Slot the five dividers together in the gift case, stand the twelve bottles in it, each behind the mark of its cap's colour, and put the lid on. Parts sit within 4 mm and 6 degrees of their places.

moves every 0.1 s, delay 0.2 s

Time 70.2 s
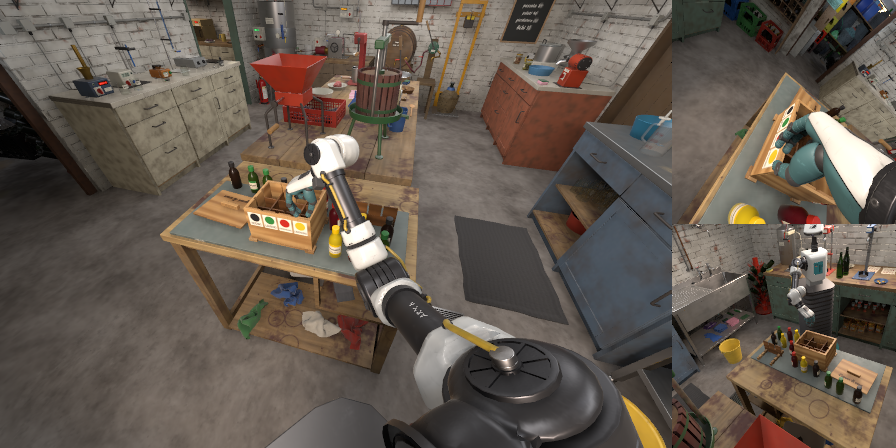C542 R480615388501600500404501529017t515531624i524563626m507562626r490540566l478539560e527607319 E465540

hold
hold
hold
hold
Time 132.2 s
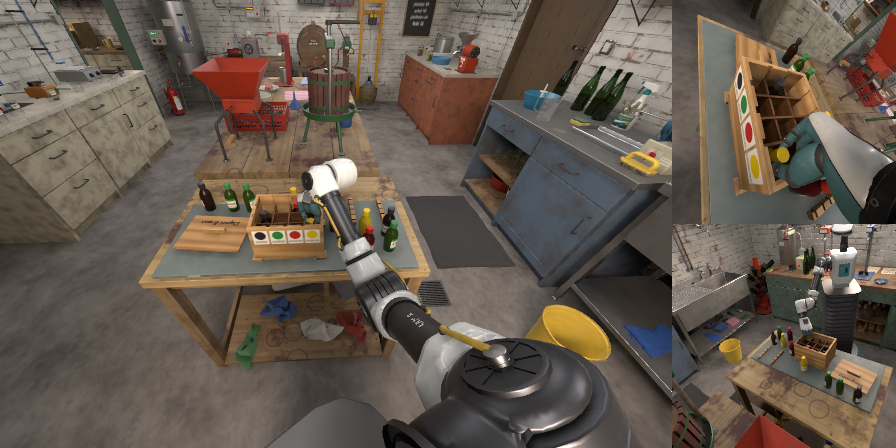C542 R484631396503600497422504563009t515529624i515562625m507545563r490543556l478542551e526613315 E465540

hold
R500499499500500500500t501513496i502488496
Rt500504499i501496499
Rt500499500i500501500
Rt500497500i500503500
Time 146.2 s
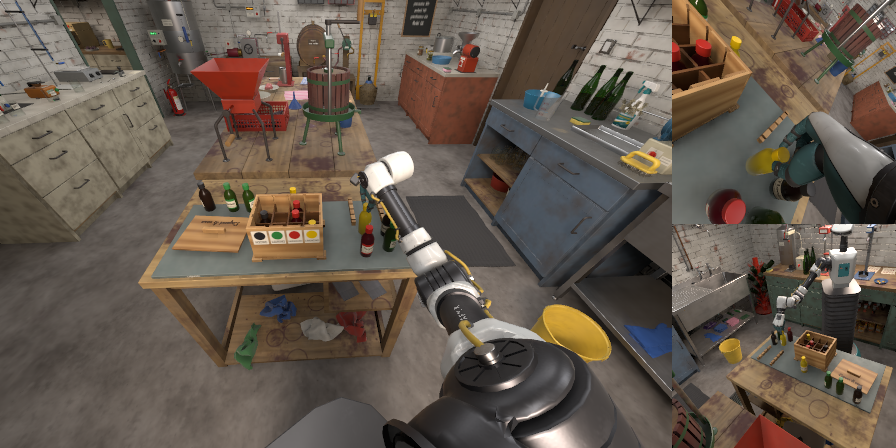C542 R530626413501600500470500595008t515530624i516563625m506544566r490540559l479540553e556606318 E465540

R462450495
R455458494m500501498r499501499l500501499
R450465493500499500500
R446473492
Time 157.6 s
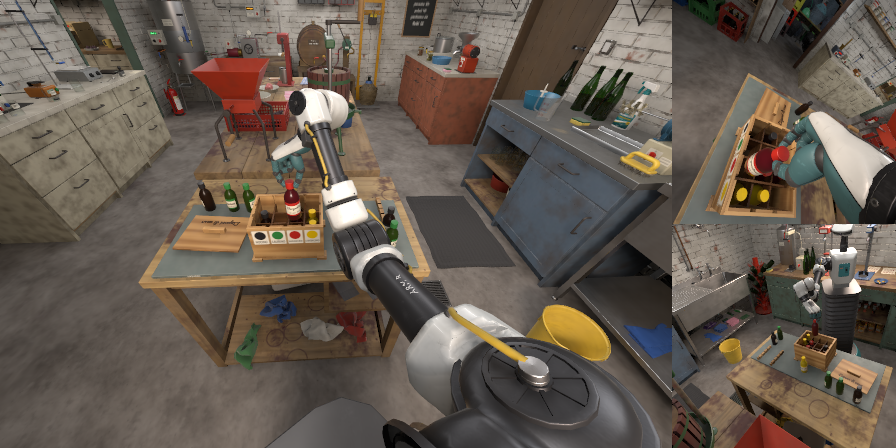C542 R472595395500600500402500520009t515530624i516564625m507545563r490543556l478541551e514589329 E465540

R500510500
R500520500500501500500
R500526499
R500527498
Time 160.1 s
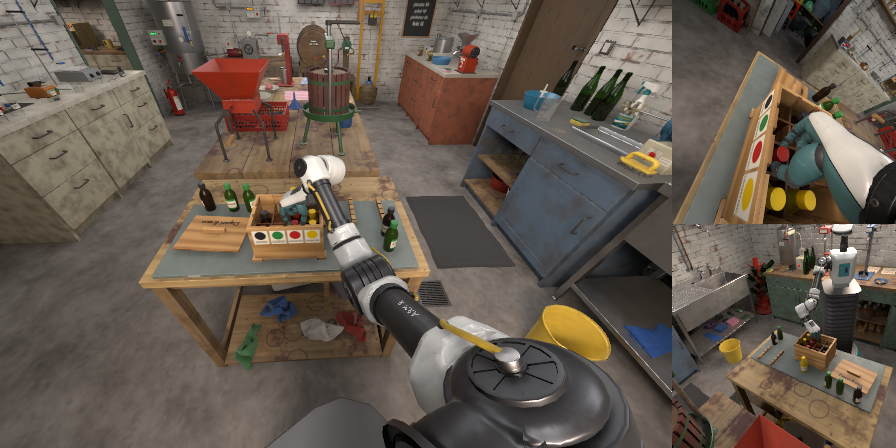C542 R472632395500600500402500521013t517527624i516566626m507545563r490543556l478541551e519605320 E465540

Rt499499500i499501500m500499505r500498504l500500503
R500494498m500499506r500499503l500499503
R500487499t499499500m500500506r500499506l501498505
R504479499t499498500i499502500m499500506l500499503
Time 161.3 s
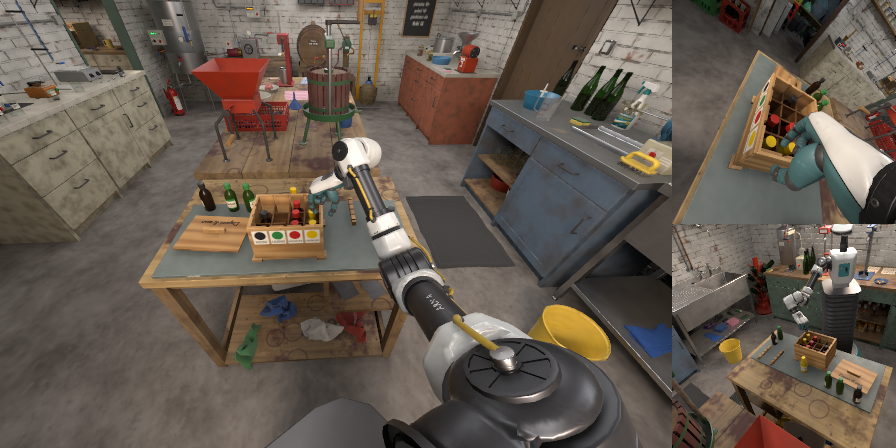C542 R497621396500600500402500521019t515523624i515571626m506544573r490541565l478540559e538603323 E465540

R560499502
R559500502
R559501502
R558501501
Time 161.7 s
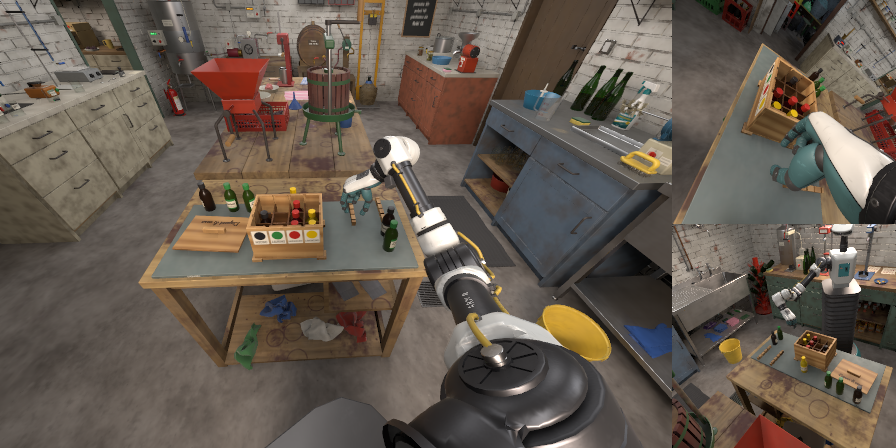C542 R521620397500600500402500521019t515523624i515571626m506544574r490540566l478539560e560599322 E465540

R555501501
R545501501
R533501500
R520502499
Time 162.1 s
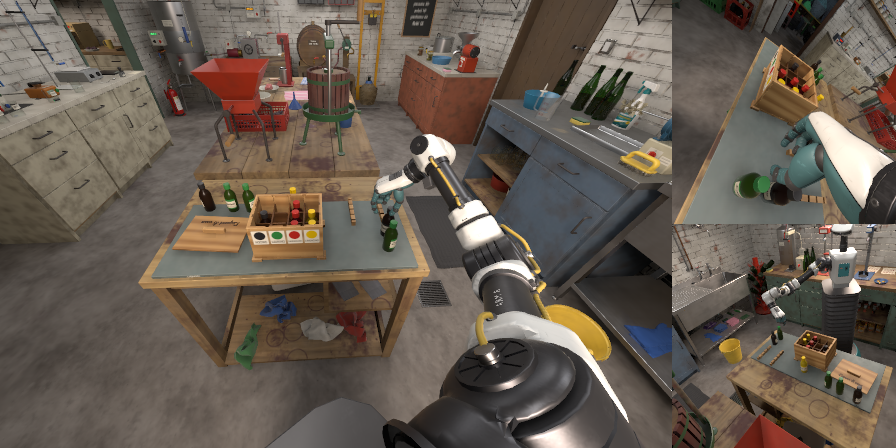C542 R541621398500600500402500521019t515523624i515571626m506544574r490540566l478539560e576590319 E465540

R509503499
R502503499
hold
hold
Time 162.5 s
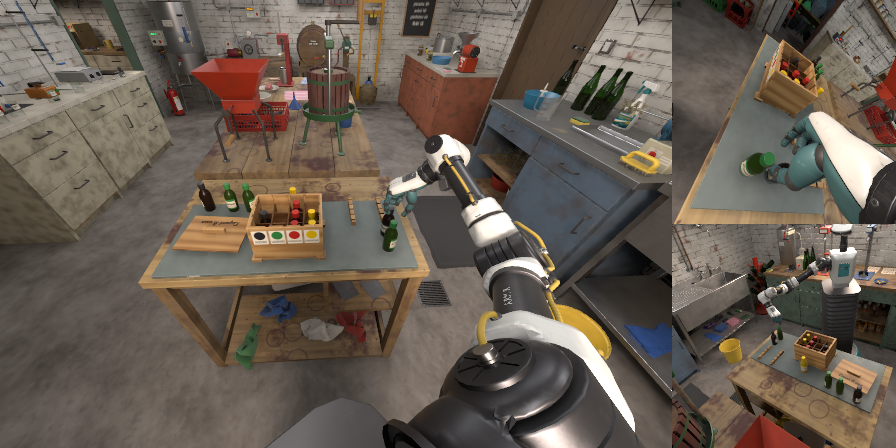C542 R551623399499600500402499521019t515523624i515571626m506544574r490540566l478539560e580587318 E465540

R500498498
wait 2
R499504498
R499511498
R499519497
R499522497t500504500i500494500
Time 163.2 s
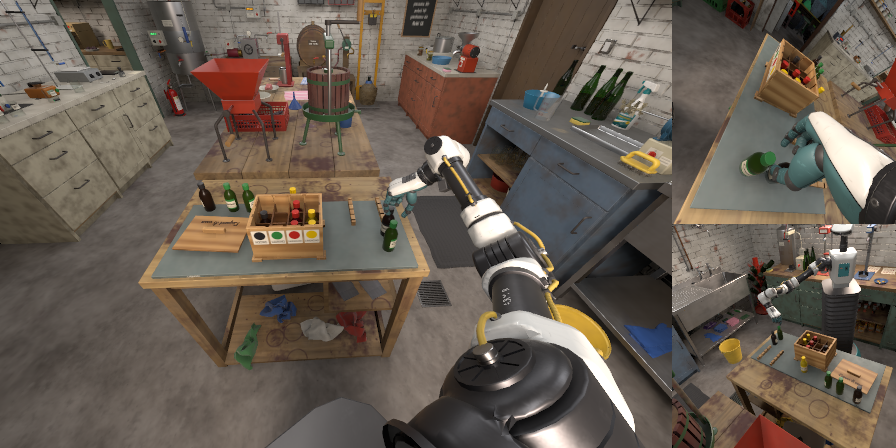C542 R551624399500600500402500521019t515523624i515571626m506544574r490540566l478539560e580587318 E465540

R499519498
R499513498t500504500i500493499
R500505498t500504500i501493499
Ri501494500
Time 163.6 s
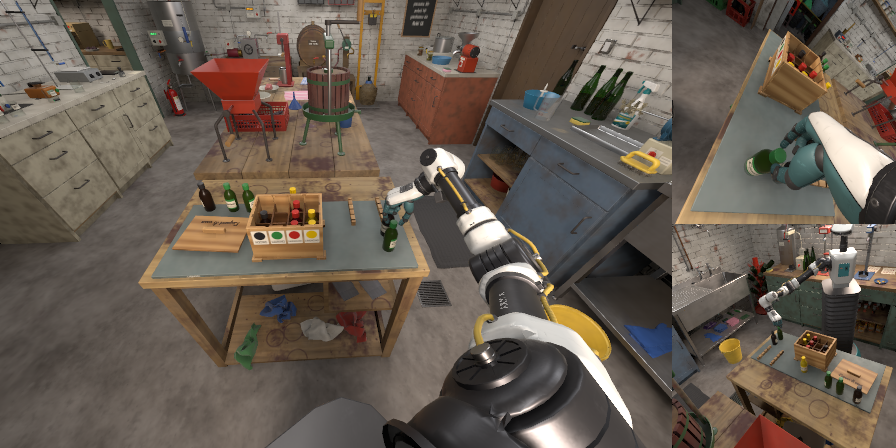C542 R551633398500600500402500521014t515526624i515567626m506544574r490540566l478539560e578591317 E465540

Rt499500500i500499500
Rt501506498i501494498m500500499r500500499l501500499
Rt502513496i502488495m500500497r500500497l501500497
Rt502517495i502484494
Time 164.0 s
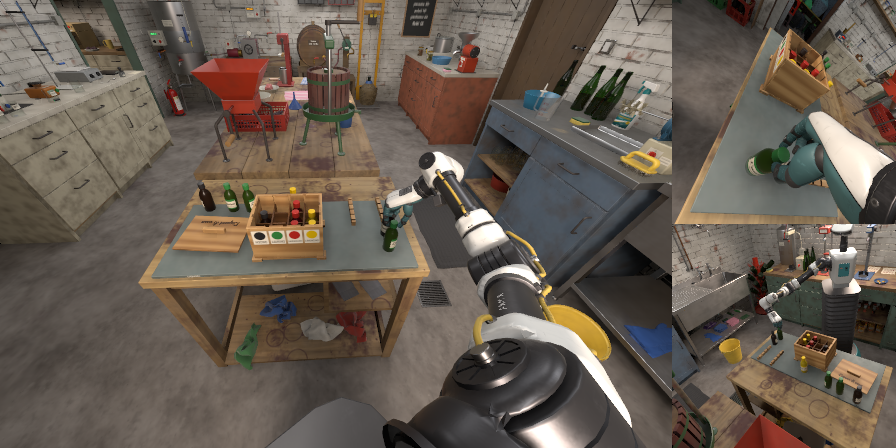C542 R551634398500600500402500521011t515527625i515563626m506544574r490540566l478539560e578591317 E465540

Ri502485495m500500497r500500497l501500497
R499494498m500500497r500500497l501501497
R499487498m500500497r500500497
R497475498m500500497r500500497l500500498
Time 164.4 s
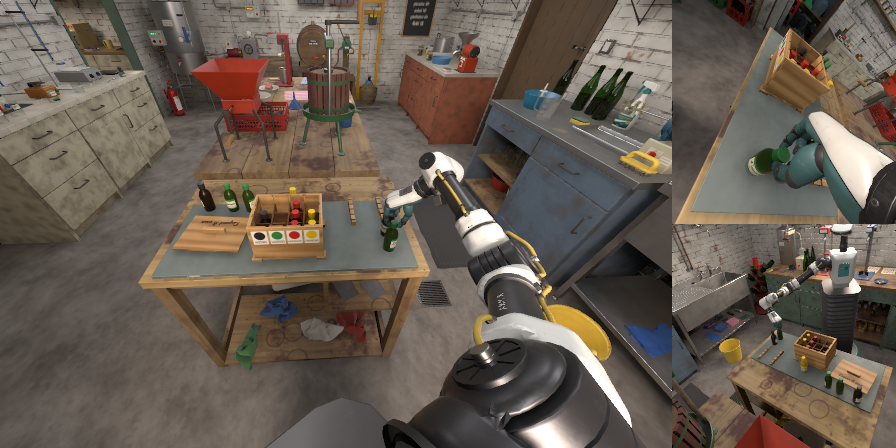C542 R551635398500600500402500521009t515529624i515562625m506544571r490540563l479539557e578591317 E465540

R492461498m500500497r500500497l500500498
R483452498
R473450497m500500497r500501498l500501498
R464455496
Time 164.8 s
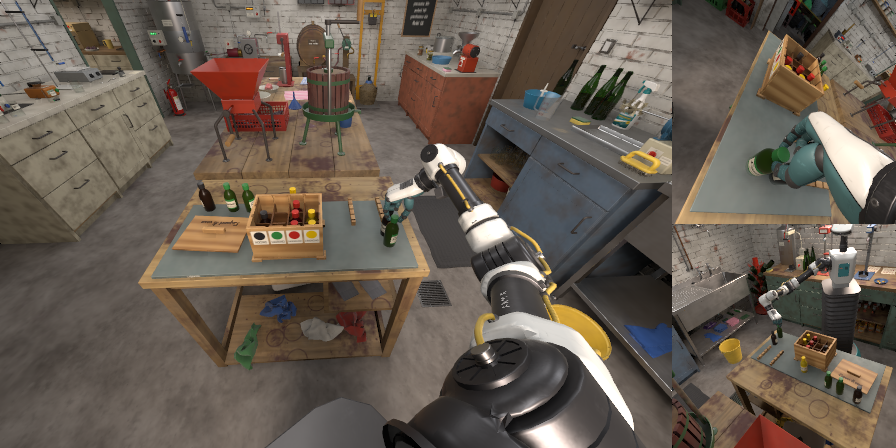C542 R550627398500600500402500521009t515529624i515562625m506544567r490540559l479539554e579589317 E465540

R457461496m500500497l500501499
R452466496m500501498r499501499l500501499
R448470496
R447474495
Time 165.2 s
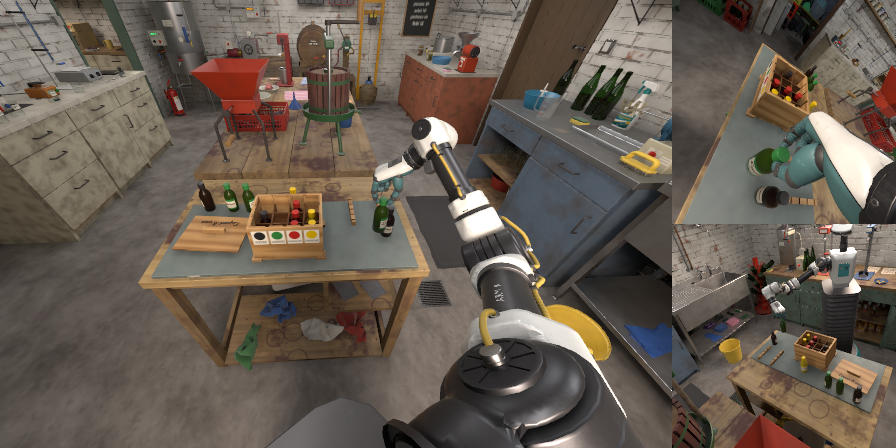C542 R537609398500600500402500521009t515529624i515562625m507544564r491540557l479540552e573588322 E465540

R446477495r500502499l500501500
R445479495
R445482495
R445484495
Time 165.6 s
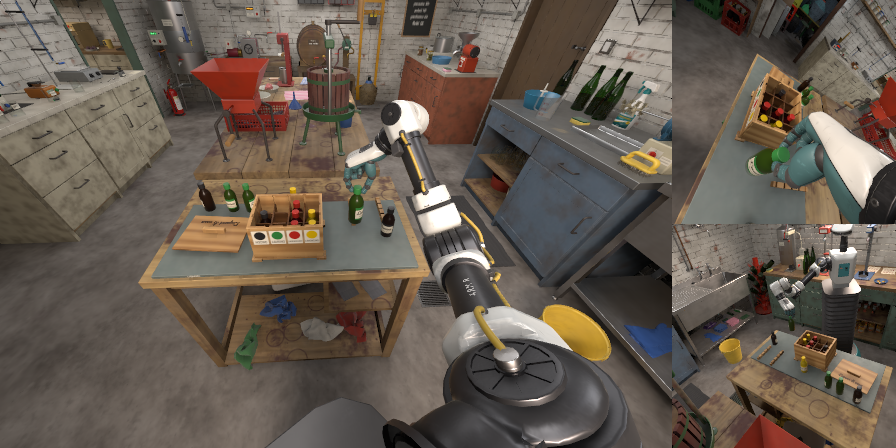C542 R516599397500600500402500521010t515529624i515562625m507545563r490542557l478541551e556591328 E465540

R444486495500499500500
R443488495
R443491495
R443493495
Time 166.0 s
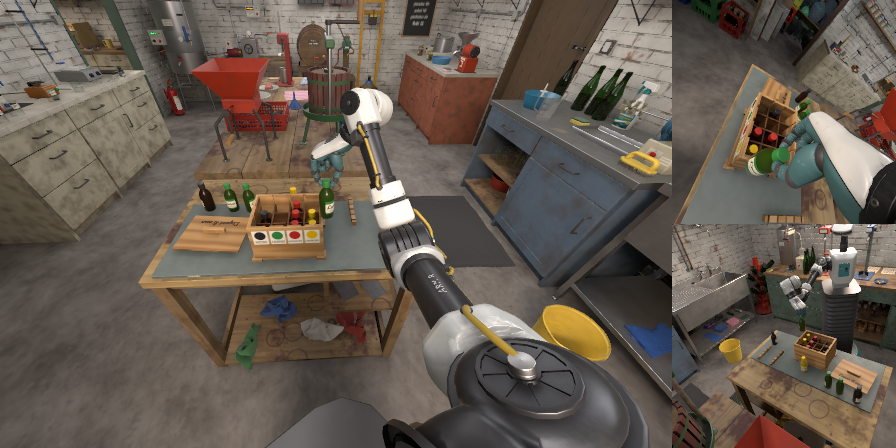C542 R494594396500600500402500521010t515529624i515562625m507545563r490543556l478542551e534591331 E465540

R444495495
R450499495
R459502496
R472504497
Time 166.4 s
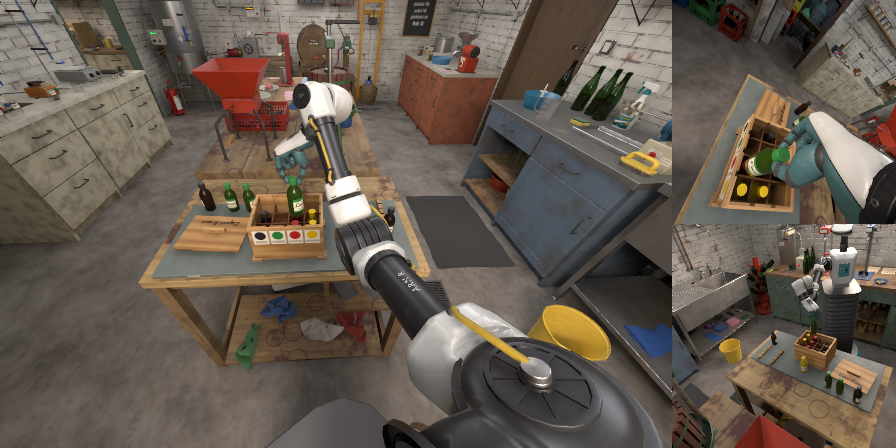C542 R471592395500600499402500520010t515529624i515562625m507545563r490543556l478542551e513586329 E465540

R486505497
R495504498
hold
hold
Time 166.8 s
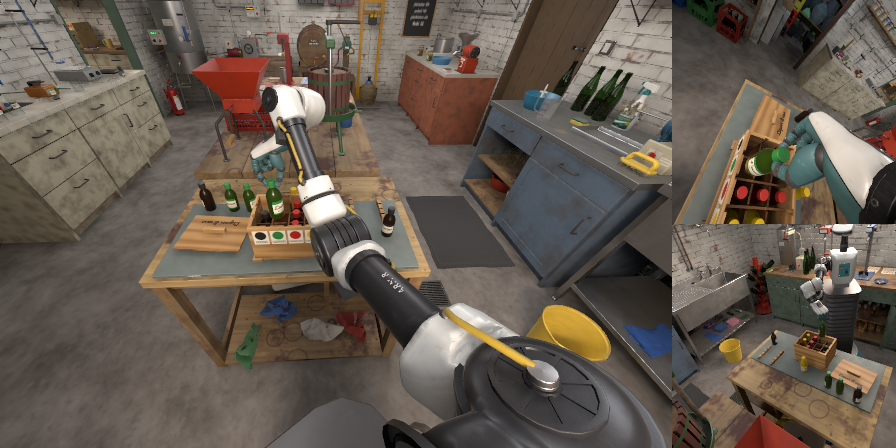C542 R459594394500600500402500520010t515529624i515562625m507545563r490543556l478542551e505584327 E465540

hold
hold
hold
R500503498
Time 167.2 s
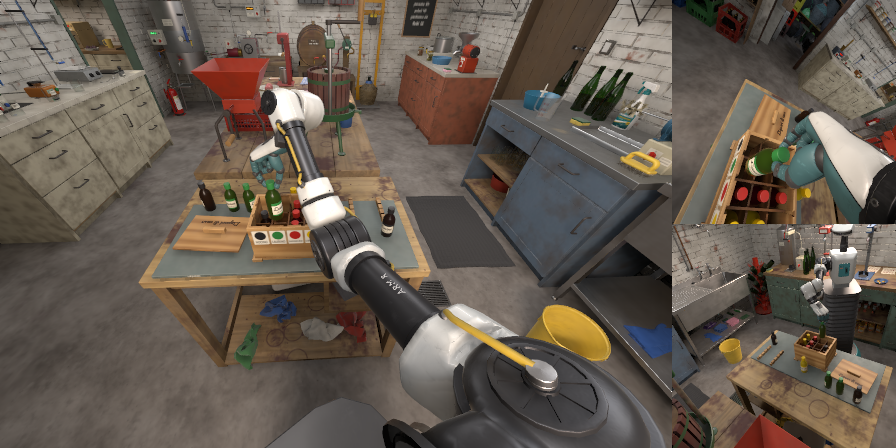C542 R459595394500600500402500520010t515529624i515562625m507545563r490543556l478542551e504585327 E465540

R500510499500501499500
R500520498
R500526498
R500526497
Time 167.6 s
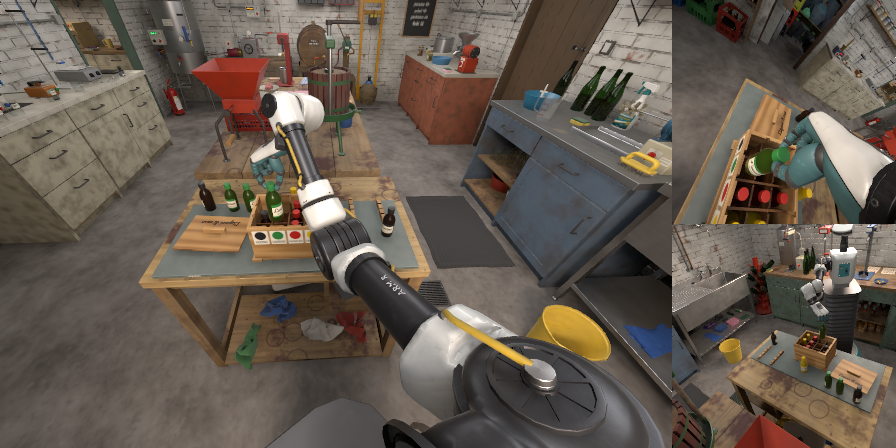C542 R459597394500600500402500521010t515529624i515562625m507545563r490543556l478542551e505586326 E465540

R500524498
R500526498
R500530498
R500535498
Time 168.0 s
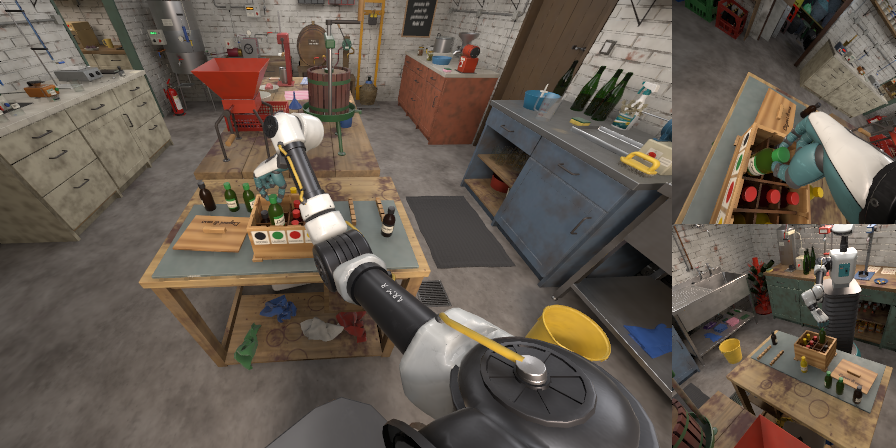C542 R459608394500600500402501521010t515529624i515562625m507545563r490543556l478542551e506592324 E465540

R499537498
R499533498
R500525498
R500517498
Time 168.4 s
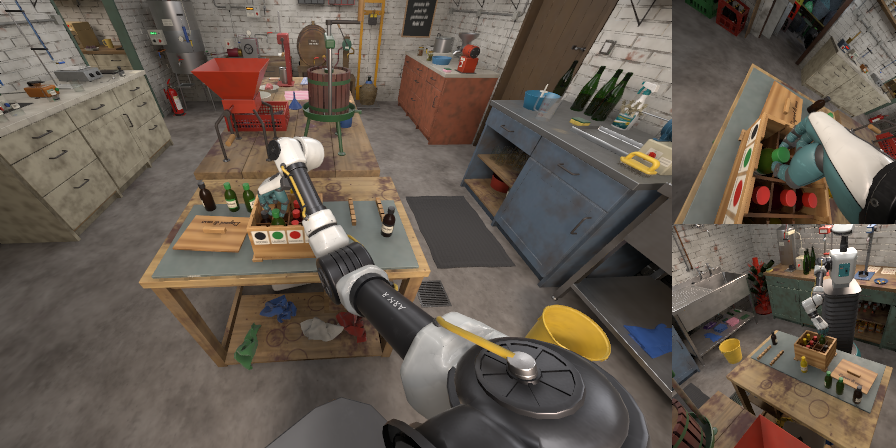C542 R459623394501600500402501521010t515529624i515562625m507545563r490543556l478542551e508598321 E465540

R500511498
hold
R500500499
hold
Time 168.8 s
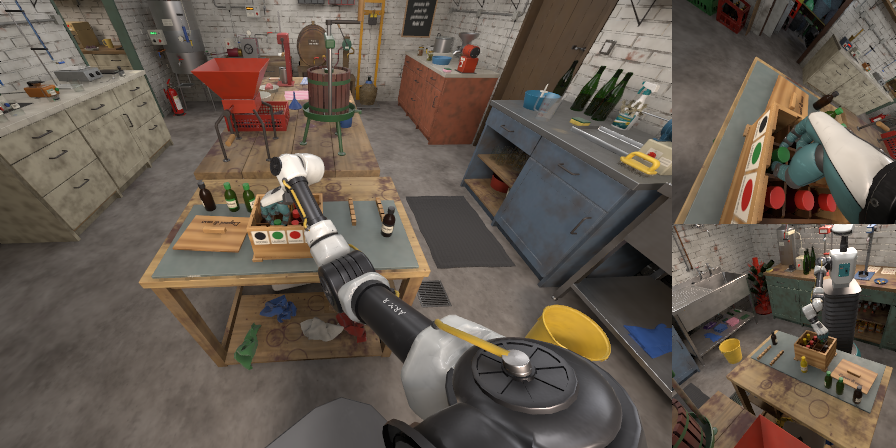C542 R459631394500600500402500521010t515529624i515562625m507545563r490543556l478542551e508601319 E465540

hold
hold
Rt501508498i501492498
Rt500501500i500499500
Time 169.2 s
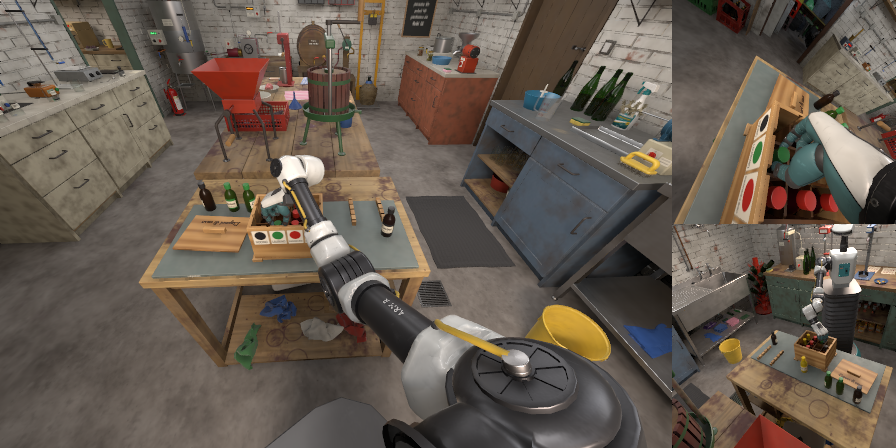C542 R459632394500600500402500521010t515529624i515562625m507545563r490543556l478542551e508601319 E465540

Rt500498500i500502500
R500498498t500496500i500504500
hold
Ri500502500
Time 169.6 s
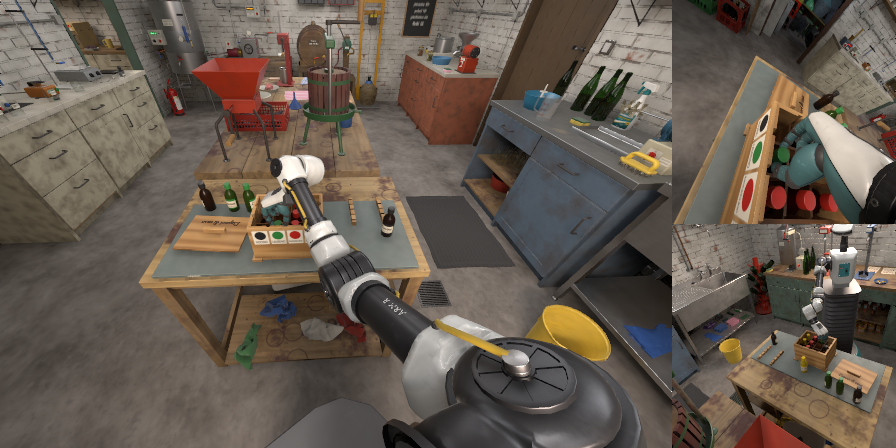C542 R459632394500600500402500521012t515527624i515564625m507545563r490543556l478542551e508601319 E465540

Ri500501500m500500501
Ri500502500m500499505r500498503l500500503
R499495498m500499506r500498506l501498505
R499488498m500500506r500498506l501497506
R503481499t500499500i500502500m500500502r500500502
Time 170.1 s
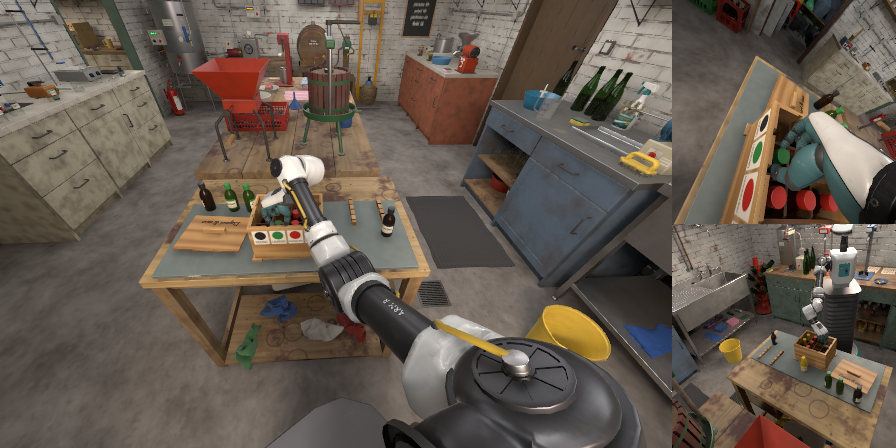C542 R459632394500600500402500521016t515525624i515567625m507545563r490543556l478542551e508601319 E465540

R510478501m500500502r500500502l500500502
R522478505500501500500m500500502r500500502l500500502
R538481508500503500500
R549486511500508500500m500500502r500500502
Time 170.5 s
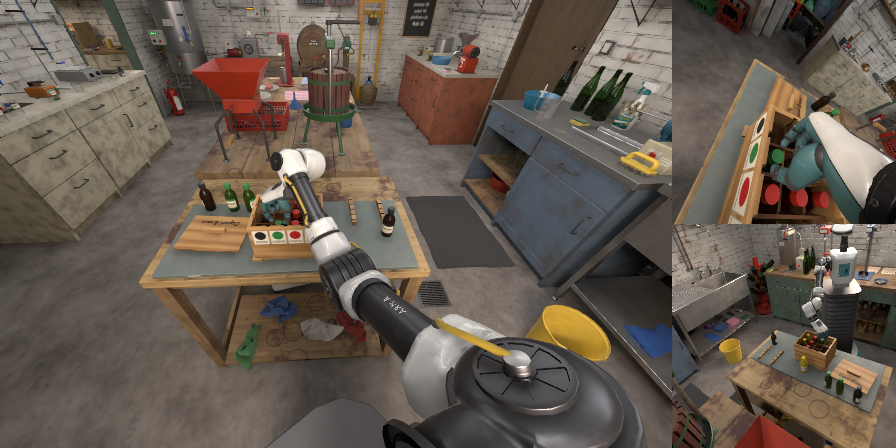C542 R460627394500600500402500521018t515524624i515570625m507544570r490541562l479539557e509600320 E465540

R554491512500513500500m499500502r500500502
R555494512500516500500
R555495512500517500500m500500502
R555496512500518500500
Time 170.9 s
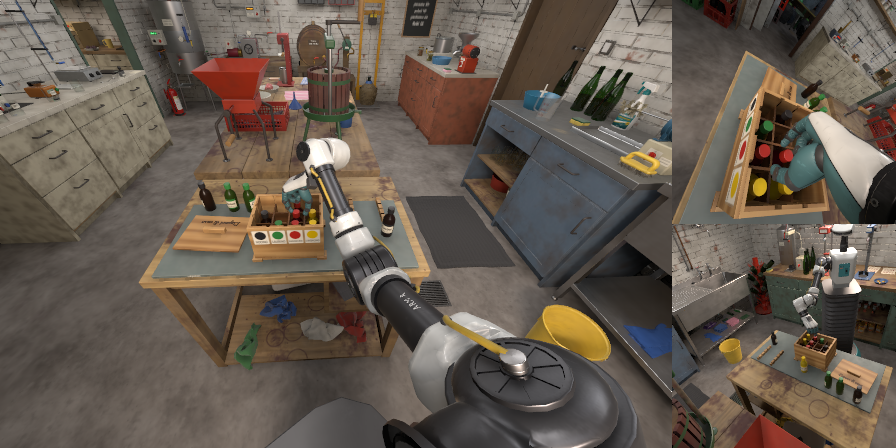C542 R478621399500600500405500531018t515524624i515571625m506544572r490540565l478539559e522602323 E465540

R555497512500518500500
R555498512500517500500
R556499512500517500500
R555499512500518500500
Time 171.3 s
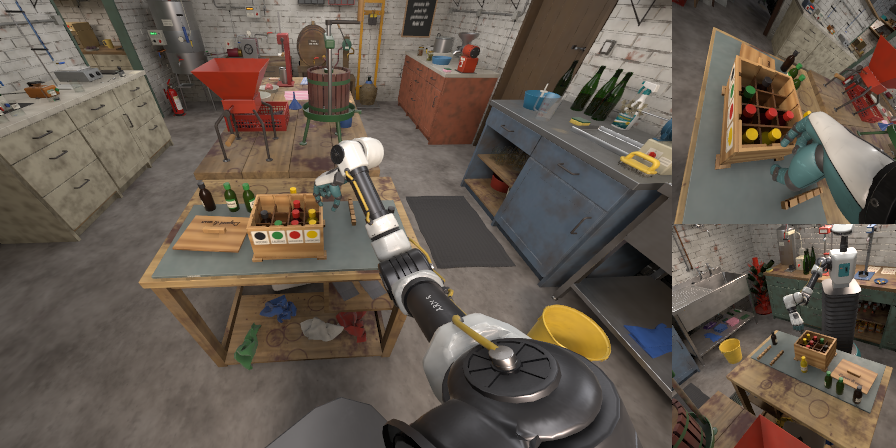C542 R500620404500600500415500553018t515524624i515571625m506544574r490540566l479539559e540604323 E465540

R555499512500518500500
R555500512501517500500
R555500512501516500500
R553501511500513500500
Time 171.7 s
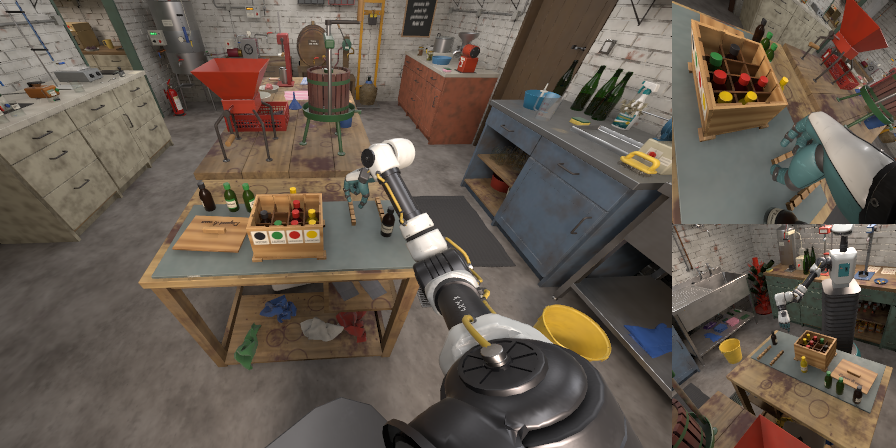C542 R522620409500600500431500572018t515524624i515571625m506544574r490540566l479539559e558601321 E465540

R548500510500508500500
R539500508
R528500506
R516501503
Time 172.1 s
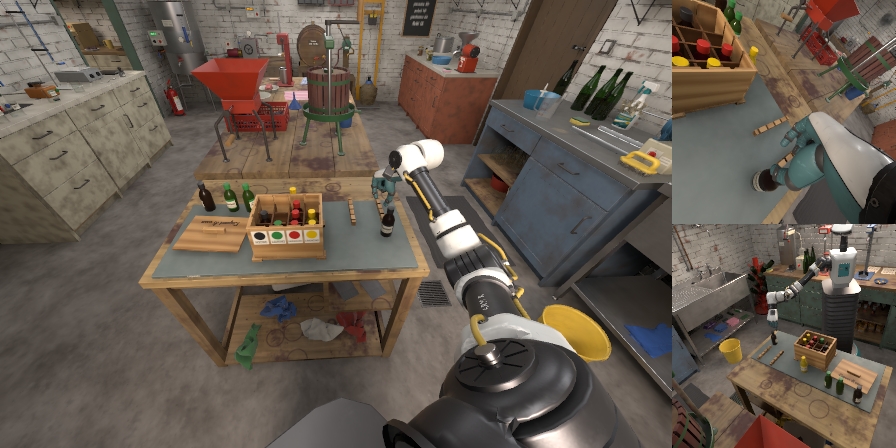C542 R543621414499600500445500583018t515524624i515571625m506544574r490540566l479539559e570596319 E465540

R507503500
R501503498
hold
hold
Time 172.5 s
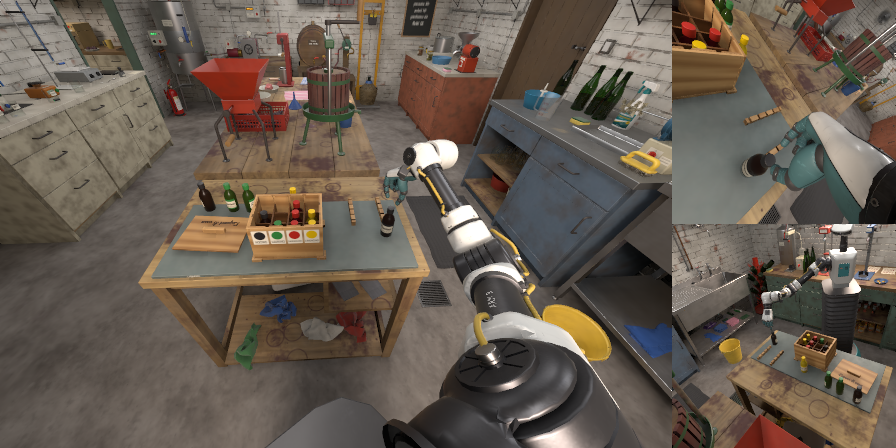C542 R552623416499600500445500584018t515524624i515571625m506544574r490540566l479539559e573593319 E465540

hold
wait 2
R500504499
R500510499500501499500
R500518499
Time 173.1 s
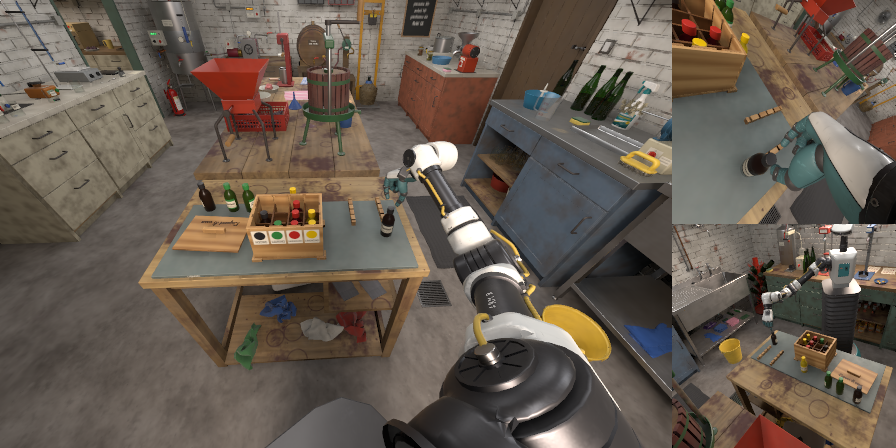C542 R552623416500600500445500584018t515524624i515571625m506544574r490540566l479539559e573593319 E465540

R499522499t500504500i500495500
R500519499
R500513498i500495500
R500505498t500503500i500495500
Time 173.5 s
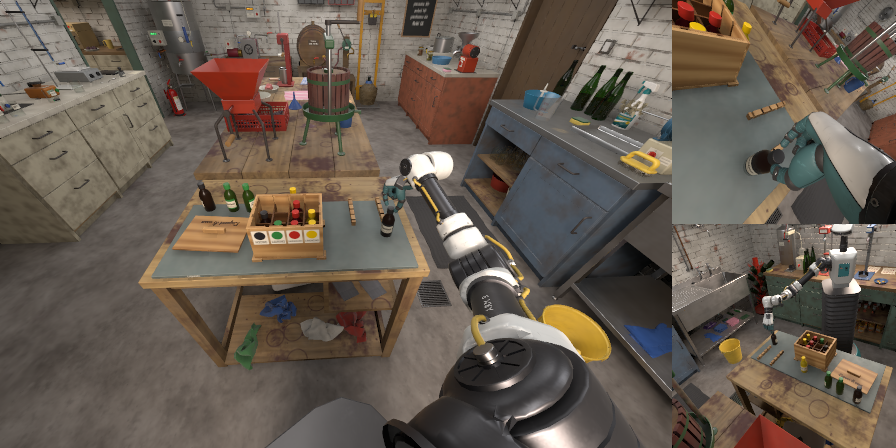C542 R552631417501600500446500584017t515525624i515570625m506544574r490540566l479539559e571596318 E465540

Rt500503500i500495500
Rt499498500i500495500
Rt500503499i500496498
Rt501510498i502490497m500499498r500500498l500500498
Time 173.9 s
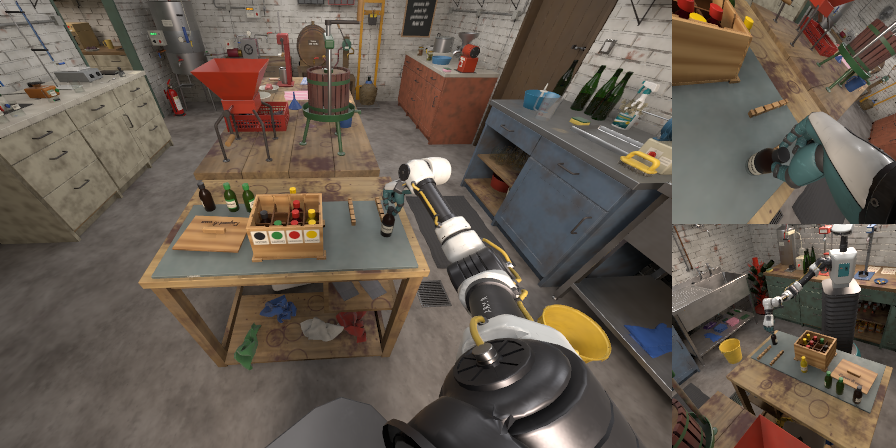C542 R552634417501600500446500584011t515528624i515564626m506544574r490540566l479539559e571597318 E465540

Rt502518495i503486495m500500497r500500497l501500497
Ri502485495
R500494498t501517495i502484494m500500497r500500497l501501498
R499486498m500500497r500500497l501500498
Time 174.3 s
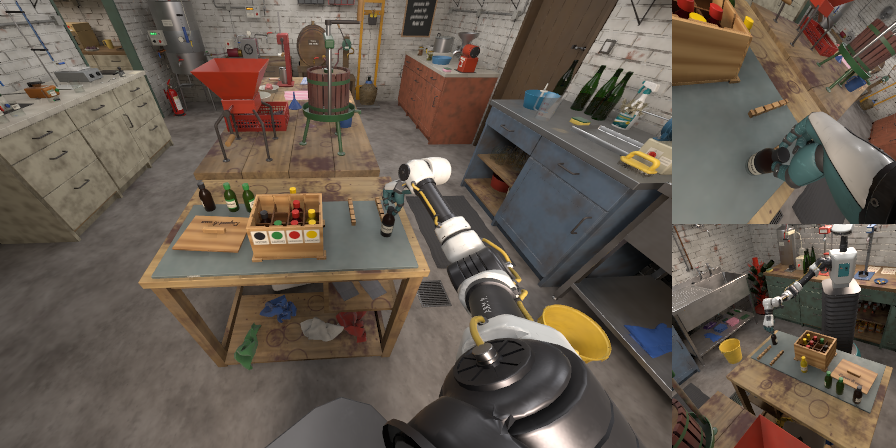C542 R552634417501600500446500584009t515529624i516562625m507544572r490540563l479539557e571597318 E465540

R497473498i503484495m500500497l500500498
R492457497500498500500m500500497r500500497l500500498
R484448495500497500500
R474446493500497500500m500500497r500501497l500501498
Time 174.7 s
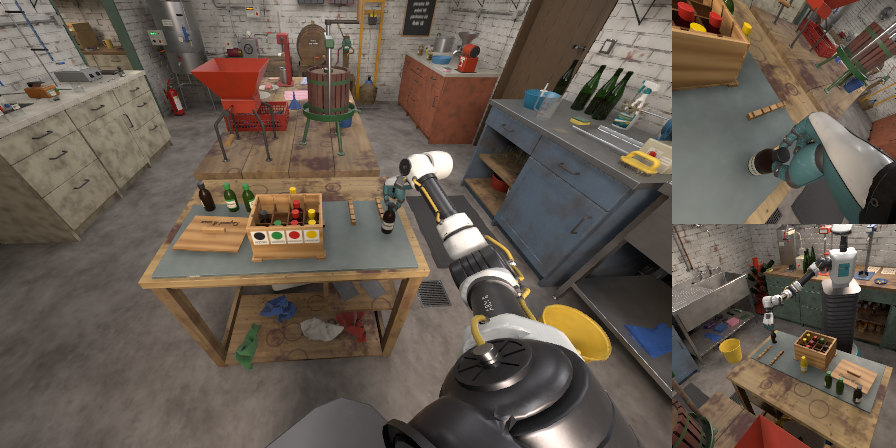C542 R551630416501600500446500584009t515529624i516562625m507544569r490540561l479540555e571596318 E465540

R464452490500497500500
R455458488500496500500t503516495m500500497l500501498
R450465487500495500500r499501499
R447470487500495500500
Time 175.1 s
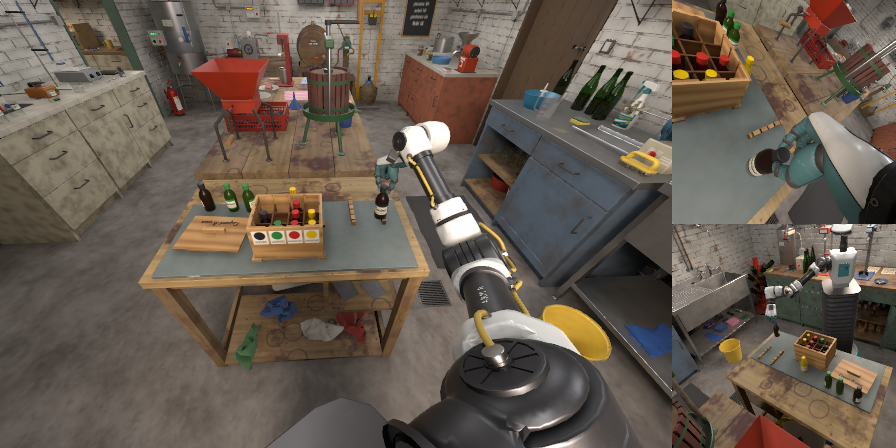C542 R540609414501600500442500582009t515529624i516562625m507544565r490541557l479541552e568592322 E465540

R446476487500496500500m500501499r500501499l500501499
R444479486500496500500
R443483485500496500500
R442485485500496500500
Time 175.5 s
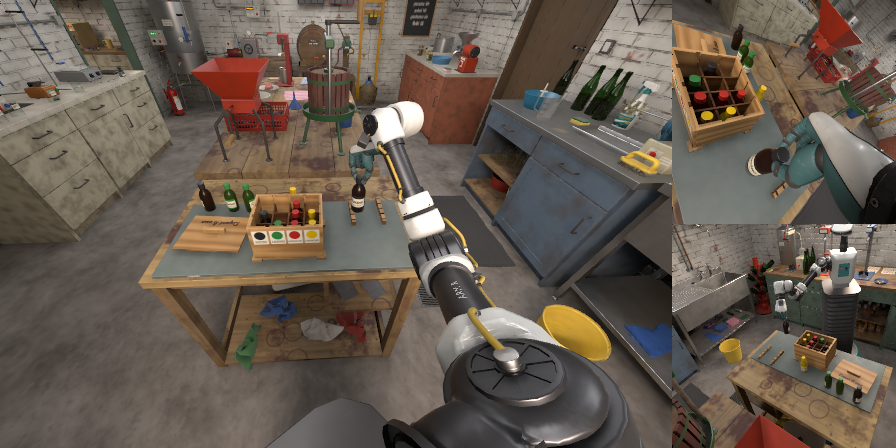C542 R519599410501600500437500578009t516529624i516562625m507545563r490542556l478542551e552594327 E465540

R441488485500496500500
R441489486500496500500
R441491485500496500500
R441493485500496500500
